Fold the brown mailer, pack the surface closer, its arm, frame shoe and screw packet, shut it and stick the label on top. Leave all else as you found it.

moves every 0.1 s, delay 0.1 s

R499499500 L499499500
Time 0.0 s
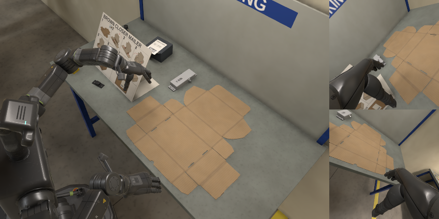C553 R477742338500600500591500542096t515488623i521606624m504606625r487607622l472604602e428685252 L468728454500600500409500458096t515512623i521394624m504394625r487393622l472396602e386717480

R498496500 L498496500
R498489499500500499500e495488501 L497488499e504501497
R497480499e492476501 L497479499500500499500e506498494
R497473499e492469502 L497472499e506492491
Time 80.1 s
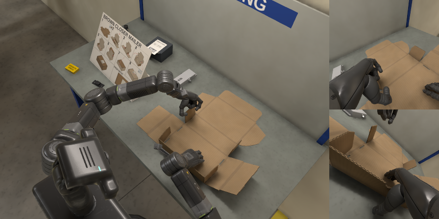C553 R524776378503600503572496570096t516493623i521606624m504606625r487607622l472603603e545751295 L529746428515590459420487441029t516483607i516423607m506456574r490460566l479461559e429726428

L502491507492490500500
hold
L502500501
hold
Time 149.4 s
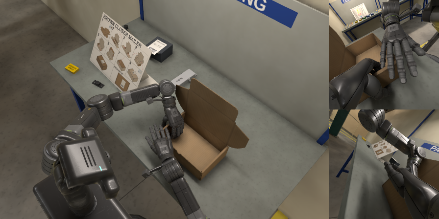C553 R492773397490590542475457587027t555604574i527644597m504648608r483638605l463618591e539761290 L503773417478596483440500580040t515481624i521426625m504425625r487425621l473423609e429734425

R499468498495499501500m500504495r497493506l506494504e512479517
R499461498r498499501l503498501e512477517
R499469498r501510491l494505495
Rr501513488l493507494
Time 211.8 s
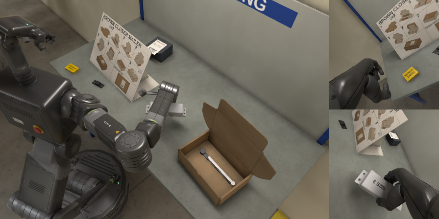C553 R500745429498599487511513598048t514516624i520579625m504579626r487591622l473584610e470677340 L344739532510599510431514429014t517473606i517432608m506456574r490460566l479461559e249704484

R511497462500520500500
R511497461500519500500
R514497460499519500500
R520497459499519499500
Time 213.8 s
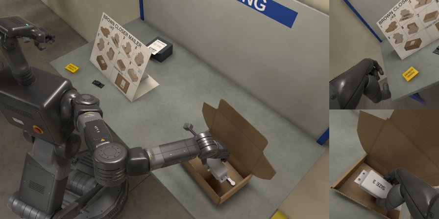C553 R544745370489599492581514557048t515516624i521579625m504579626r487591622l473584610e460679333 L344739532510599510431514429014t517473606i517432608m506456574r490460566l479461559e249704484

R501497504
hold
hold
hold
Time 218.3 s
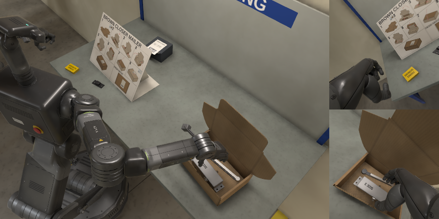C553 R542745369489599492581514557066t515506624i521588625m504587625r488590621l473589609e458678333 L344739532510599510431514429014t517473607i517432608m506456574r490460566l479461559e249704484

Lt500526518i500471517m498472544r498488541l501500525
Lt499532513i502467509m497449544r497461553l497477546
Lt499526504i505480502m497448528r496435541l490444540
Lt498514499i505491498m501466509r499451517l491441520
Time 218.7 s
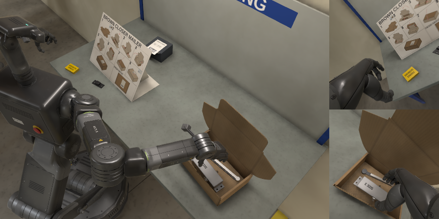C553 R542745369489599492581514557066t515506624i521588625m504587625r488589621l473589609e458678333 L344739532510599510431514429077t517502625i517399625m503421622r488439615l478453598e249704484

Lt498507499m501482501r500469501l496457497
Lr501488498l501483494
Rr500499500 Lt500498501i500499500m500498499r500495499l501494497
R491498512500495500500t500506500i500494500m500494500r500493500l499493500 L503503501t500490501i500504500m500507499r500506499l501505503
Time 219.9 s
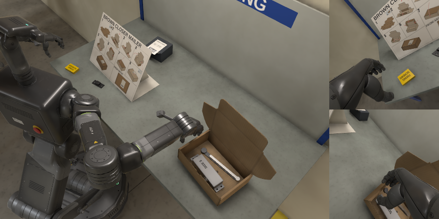C553 R517744399493599491545511588026t516530622i521569624m504573624r488578621l472579609e456679331 L353746531505600506435508424069t515496625i521411625m504411625r487410622l472409608e257707498

R463497545502480500500 L513511500498497501500t500495500i500502500m500502500
R463497545502480501500 L514510500498498501500t500502500i500496500m500499500
R463497545502480501500 L514510500498498502500t500508499
R462498545502480501500 L514511500498497502500
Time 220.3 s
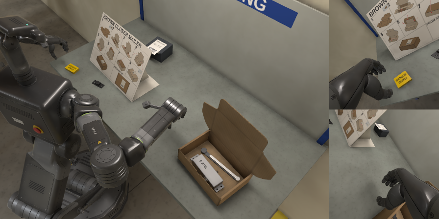C553 R502742417495600492518509598043t515518624i521576625m504576625r488578621l472579609e463681334 L358750530503600504438505422063t515491625i521414626m504413625r487411622l472409609e264710504

R463498544502481500500 L513511499498497501500m500499500
R462498544502481500500 L513511499498498501500
R461499544502481501500 L513510499498498502500
R461500543502481501500 L510508500
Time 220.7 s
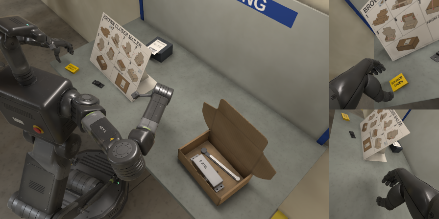C553 R486742436497600493490507599043t515518624i521576625m504576625r488578621l472579609e476685342 L364755529501600501441501420068t515495624i521412626m504412625r487411622l472409609e270712510

R460501543502482500500
R459502542502483500500 L501501501
R457503540502483500500
R457504538502484501500
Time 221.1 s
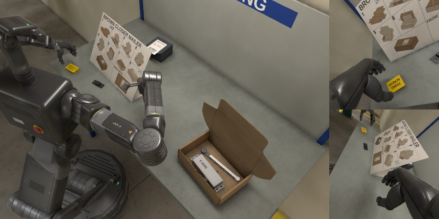C553 R470743453499600495465504594043t515518624i521576625m504576625r488578621l472579609e494694360 L366757529500600500441500419068t515494624i521412626m504412625r487411622l472409609e272713512

R457506538501485501500
R455507537501485500500
R455508536502486500500
R454508535502486500500e506540573
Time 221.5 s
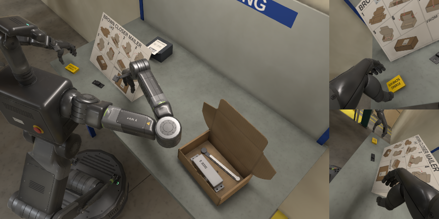C553 R452746468499600496446503584043t515518624i521576625m504576625r488578621l472579609e504715389 L366757529500600500441500419068t515495624i521412626m504412625r487411622l472409609e272713512

R453510533501487500500
R452510532501487500500
R453511531502488500500
R454511531502488500500
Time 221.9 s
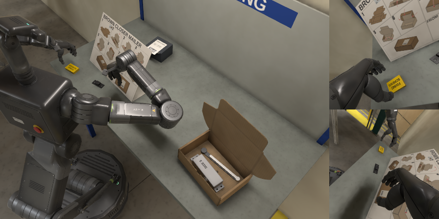C553 R433750482500600497431502572043t515518624i521576625m504576625r488578621l472579609e501727418 L366757529500600500441500419068t515495624i521412626m504412625r487411622l472409609e272713512

R453511531502488500500
R453510531502488500500
R454510531502488500500
R465508523501491500500
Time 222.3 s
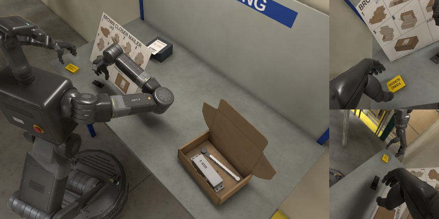C553 R414755496500600499419501559043t515518624i521576625m504576625r488578621l472579609e490734442 L366757529500600500441500419068t515495624i521412626m504412625r487411622l472409609e272713512

R484503510501496501500
hold
R502499498
hold
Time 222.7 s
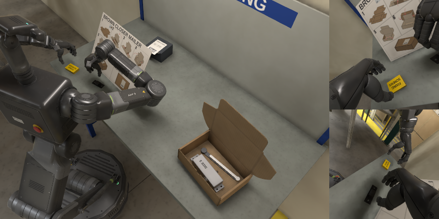C553 R407756501500600500416500554043t515518624i521576625m504576625r488578621l472579609e487735445 L366757529500600500441500419068t515495624i521412626m504412625r487411622l472409609e272713512

hold
hold
R501499498 L500499500
R501499497 L500499500
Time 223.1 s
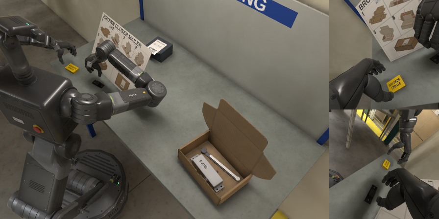C553 R407757501500600500416500554043t515518624i521576625m504576625r488578621l472579609e487735445 L366757529500600500441500419068t515495624i521412626m504412625r487411622l472409609e272713511

L501499500
hold
hold
R500502499 L500501499
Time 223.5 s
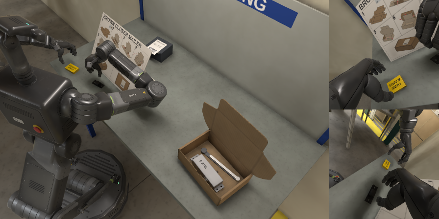C553 R407757500500600500416500554043t515518624i521576625m504576625r488578621l472579609e487735445 L366757530500600500441500419068t515495624i521412626m504412625r487411622l472409609e272713512

R500514499 L500514499
R500528499 L501528499
R500537500 L501536499e502511499
R500536500 L501535499
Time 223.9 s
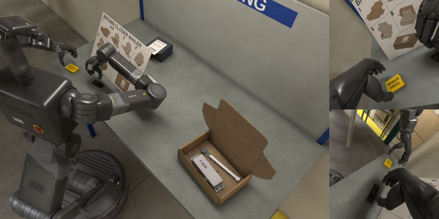C553 R407764500500600500416500554043t515518624i521576625m504576625r488578621l472579609e486740442 L366765530500600500441500419068t515495624i521412626m504412625r487411622l472409609e272716511

R500528499 L500528499
R500517498 L500518498
R500508498 L500508499
hold
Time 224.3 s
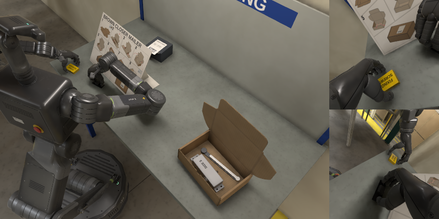C553 R407775500499600500416500554043t515518624i521576625m504576625r488578621l472579609e486744439 L366775530500600500441500419068t515495624i521412626m504412625r487411622l472409609e272720511

R501501499
hold
Rt500499501
Rt500504500i500495500m500495500r500496500l500494500 Lt500495500i500504500m500505500r500504500l500505500
hold
Rt500505500m500495500r500496500l500494500 Lt500495500i500504500m500505500r500504500l500505500
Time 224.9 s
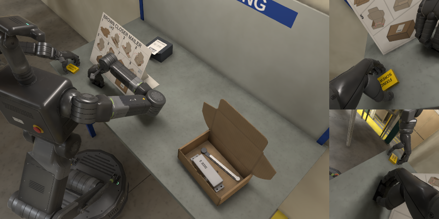C553 R407775500499600500416500554041t515518624i521575625m504574625r488576621l472576609e486744439 L366776530500600500441500419064t515493624i521414626m504414625r487413622l472413609e272720511

Ri500495500m500495500r500496500l500494500 Lt500495500i500504500m500505500r500504500l500505500
Rt500504500i500495500m500495500r500496500l500495500 Lt500496500i500504500m500505500r500505500l500506500
Ri500495500m500495500r500496500l500495500 Lt500496500i500505500m500505500r500505500l500505500
Rt500504500i500494500m500495500r500496500l500495500 Lt500496500i500505500m500505500r500505500l500505500
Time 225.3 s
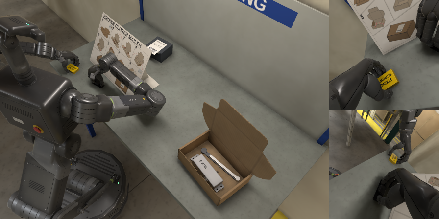C553 R407775500499600500416500554032t515522624i521570626m504567625r488571621l472569609e486744439 L366776530500600500441500419053t515487624i521419626m504420625r487418622l472420609e272720511

Rt500505500i500494500m501500500r500496500l501495500 Lt500496500i500505500m500505500r500505500l500506500
Rt500505500i500494500m500501500r500496500l501495500 Lt500496500i500505500m500505500r500505500
Rt500505500i500499500r500496500l500495500 Lt500496500i500505500m500505500r500506500l500505500
Rt500504499i500497499m500498499r500494500l500498500 L501499499t500501500i500506500m500502500r500506500l500505500
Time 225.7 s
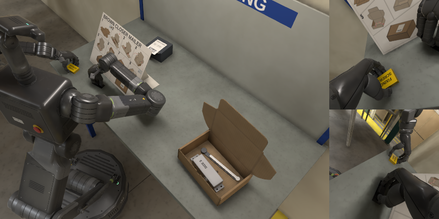C553 R407775500499600500416499554026t515525625i521566626m504567625r488566621l473563609e486744439 L366776530500600500441500419043t515483624i521424626m504425625r487424622l472426609e272720511

Rt501507498i500495498m500497499r500494500 Li500506500m500499500r500506500l500505500
Lt500492499i500503499m500502499l500501500
Lt501481497i500505499m500504499
Lt501474495i500508498m500506499r500503499
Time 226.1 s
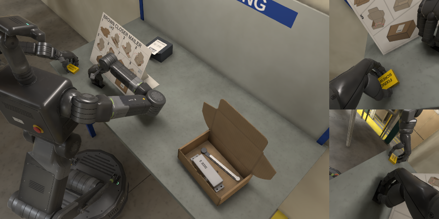C553 R407775500499600500416499554024t515526624i521566625m504565625r488560621l473561609e486744439 L366776530500600500441500419042t516484624i521428626m504427625r487429622l472430609e272720511

Lt501477495i500510498m500505499
Lt500477495i500512497m500507498r500504499l500502500
Li500513497
hold
Lr501504499
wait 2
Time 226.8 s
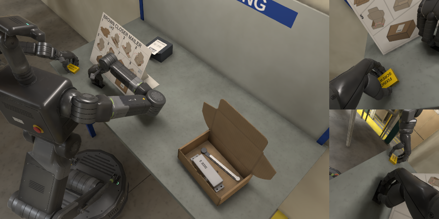C553 R407775500499600500416499555024t515527624i521566625m504565625r488559621l473561609e486744439 L366776530500600500441500419040t516482624i521427625m504428625r488428622l472431609e272720511

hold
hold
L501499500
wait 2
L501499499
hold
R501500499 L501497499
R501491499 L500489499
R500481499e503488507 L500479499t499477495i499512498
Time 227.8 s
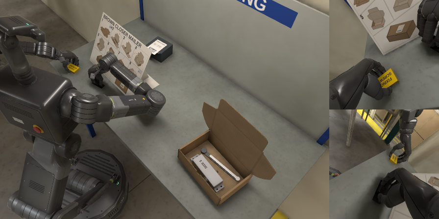C553 R407774500500600500416500555023t515527624i521565625m504565625r488559621l473561609e486744440 L366774530500600500441500419040t516482624i521427625m504427625r488428622l472431609e272719511

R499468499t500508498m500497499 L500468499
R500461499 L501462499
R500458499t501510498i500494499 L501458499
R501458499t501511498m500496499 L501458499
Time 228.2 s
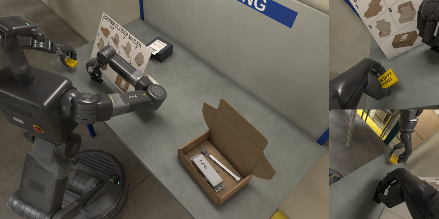C553 R407760500500600500416500554022t515528624i521565625m504565625r488559621l473561609e487736444 L366760530500600500441500419040t516482624i520427626m504427625r488428622l472431609e272714512

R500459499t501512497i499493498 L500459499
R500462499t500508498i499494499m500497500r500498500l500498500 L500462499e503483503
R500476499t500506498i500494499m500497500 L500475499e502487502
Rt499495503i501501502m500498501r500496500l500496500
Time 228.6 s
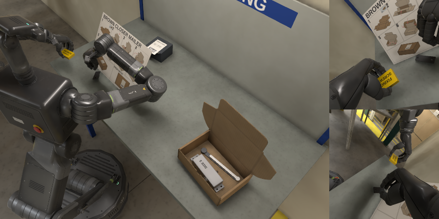C553 R407746500500600500416500554002t516541621i520556623m504560624r488558621l472560609e487729449 L366746530500600500441500419040t516482624i520427626m504427625r488428622l472431609e273708513

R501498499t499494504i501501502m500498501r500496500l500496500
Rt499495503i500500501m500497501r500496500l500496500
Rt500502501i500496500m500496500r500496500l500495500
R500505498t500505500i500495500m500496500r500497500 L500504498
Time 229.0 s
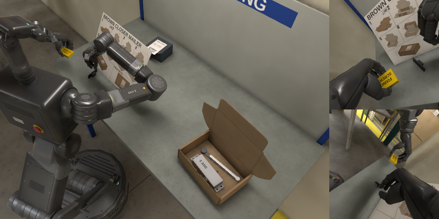C553 R407745500500600500416500554005t515536624i521555625m504557625r488553621l472555609e487729449 L366746530500600500441500419040t516482624i520427626m504427625r488428622l472431609e273708513

R499519498m500495500 L500519497
R499521497t500504500i500496500m500496500r500499500 L500521496500499500500t498477495
R500497498t500503500i500498500m500498500 L500498497
R501477499t501509497i499495498m500499499 L500476498
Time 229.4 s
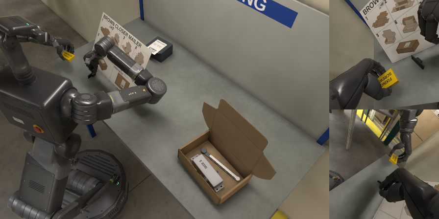C553 R407750500500600499416500555000t515540624i521552626m504552625r488551621l472553609e487731448 L366750529500600500442500419040t515482624i520427626m504427625r488428622l472431609e273710512

R500479499t502517493i499490496m500496498 L500479498
Rt502520492i499488495m500495498
Rt501509497i499493498m500498500
Rt501501500i499497499m500501501
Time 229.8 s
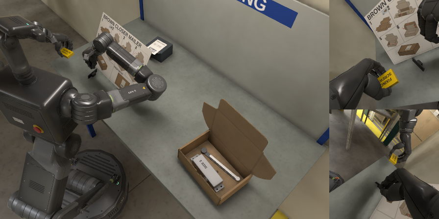C553 R407745500500600500416500554000t514544623i522552626m504551625r488551621l472553609e487729449 L366746529500600500442500419040t515482624i520427626m504427625r488428622l472431609e273708513

Rt501500500i499497499
R498502502501500499500t501496500i500502500m500504500r499504501l499504501 L494496503500499500500
R496505506503500498500t500486500i501512501m500509500r500509501l498513501 L485494507500497500500
R494507509503500498500t500478500i500521500m500520500r500521501l499518501 L480492510500496500500
R493508510503500498500t500480500m500515500r501517500l500516500 L479492510501495500500
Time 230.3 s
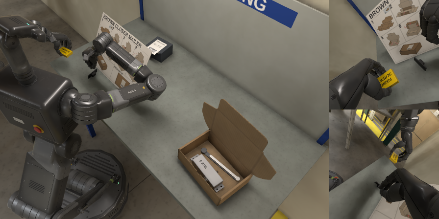C553 R406746502501600502416500554007t515535624i522558626m504557625r487557622l471560610e485729451 L362744531500600500444500417040t515482624i520427626m504427625r488428622l472431609e269707509

R494508510503501498500i499513499m500514500r500510499l501510500 L479491511500495500500
R495508510503501498500t501495500r500506499l502508499 L480492510500496500500
R495508510503500499500 L487494507500497500500
R494508510503500499500l501503499 L495497502
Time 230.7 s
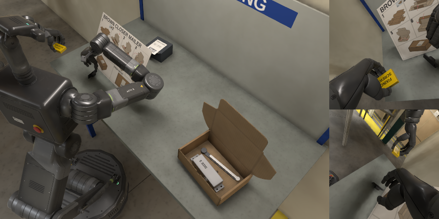C553 R403750507504600505417501555040t515519624i521574625m504574625r488573622l472575610e482731453 L354741536500600500449500414040t515482624i520427626m504427625r488428622l472431609e263706504

R494507509504500498500 Lt501477495r500504499
R495507509504500498500
R495507510503500498500
R494507510503501498500
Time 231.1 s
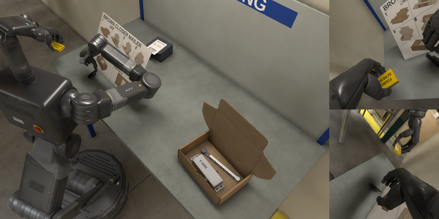C553 R401754512507599510417500555041t515519624i521575625m504574625r488575622l473577609e480732456 L353741536500600500450500413040t515482624i520427626m504427625r487428622l472431609e263706504

R494508510503501498500
R494508509503500498500
R496505506503500499500
hold
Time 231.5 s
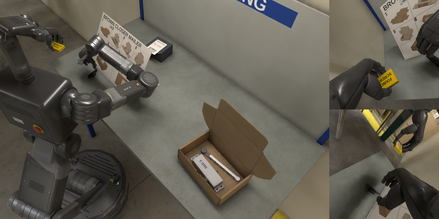C553 R398757516510599514417501556041t515519624i521575625m504574625r488575622l473577609e477733458 L353741536500600500450500413040t515482624i520427626m504427625r487428622l472431609e263706504

hold
hold
hold
R501513499
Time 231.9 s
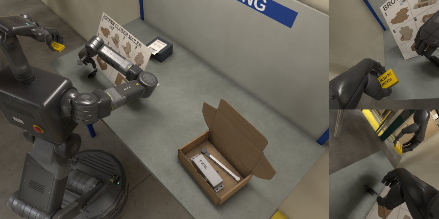C553 R398757517510598515417500556041t515519624i521575625m504574625r488575622l473577609e477734458 L353741536500600500450500413040t515482624i520427626m504427625r487428622l472431609e263706504

R501528499
R501535498
R501533498
R501526499
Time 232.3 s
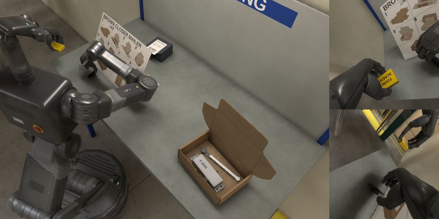C553 R398769517510598515417500556041t515519624i521575625m504574625r488575622l473577609e477740454 L353741536500600500450500413040t515482624i520427626m504427625r487428622l472431609e263706504

R500517499
R500508499
hold
hold
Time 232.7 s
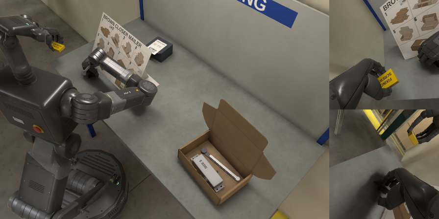C553 R398775516510598515417500556041t515519624i521575625m504574625r488575622l473577609e476743453 L353741536500600500450500413040t515482624i520427626m504427625r487428622l472431609e263706504

hold
Rt500505500i500495500m500495500r500495500l500495500
hold
Ri500495500r500495500l500495500
Rt500503500i500495500m500495500r500495500l500495500
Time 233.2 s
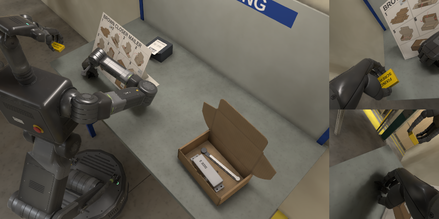C553 R398775516510598515417500556031t515523624i521570625m504570625r488570621l473572609e476743453 L353741536500600500450500413040t515482624i520427626m504427625r487428622l472431609e263706504

Rt500503500i500495500m500495500r500495500l500495500
Ri500495500r500495500l500495500
Rt500503500i500494500m500495500r500495500l500495500
Rt499503500i500494500m500495500r500495500l500495500
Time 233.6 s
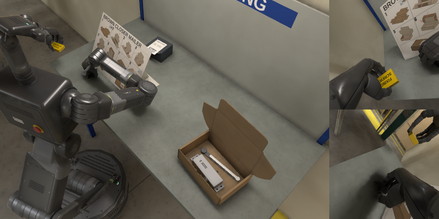C553 R398775516510598515417500556023t516526624i521564626m504565625r488564622l472566609e476743453 L353741536500600500450500413040t515482624i520427626m504427625r487428622l472431609e263706504

Rt499503500i500494500m500495500r500495500l500495500
Rt500504500i500494500m500495500r500495500l500495500
Rt500504500i500494499m500495500r500495500l500495500
Rt500499500i500499499m500495500r500495500l500495500
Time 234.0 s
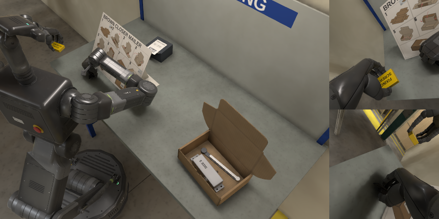C553 R398775516510598515417500556015t515528624i521558626m504559625r488558622l472560609e476743453 L353741536500600500450500413040t515482624i520427626m504427625r487428622l472431609e263706504

Rt501505499i500496499m500500499r500494500l500495500
Rt501514496i499493498m500499499r500496500
Rt502523493i499489496m501498498r500497499
Rt502523492i499488495m501496498r501496498
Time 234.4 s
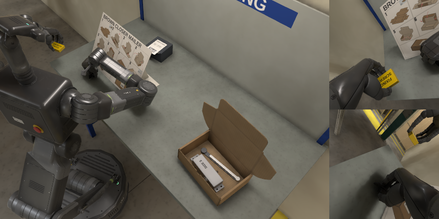C553 R398775516510598515417500556013t516530624i521558626m504558625r487555622l472555609e476743453 L353741536500600500450500413040t515482624i520427626m504427625r487428622l472431609e263706504

Rt501522493i499487495m500495498r501495498l500499500
Rt501520493i499486495m500495498
Rr500496498
Rt500520493
